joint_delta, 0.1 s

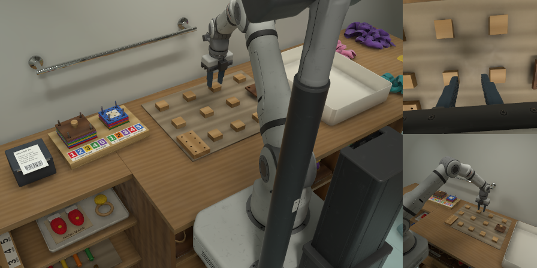R joints 21 48 80 2 49 -23, 670 -225 121, 7 1 -100, 2 -100 -1, 38. Torso joints 490. Base. Camera -419 578 994, 63 -43 -64, -55 -83 2

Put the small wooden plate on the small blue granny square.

R546521459496524460500 B500500500
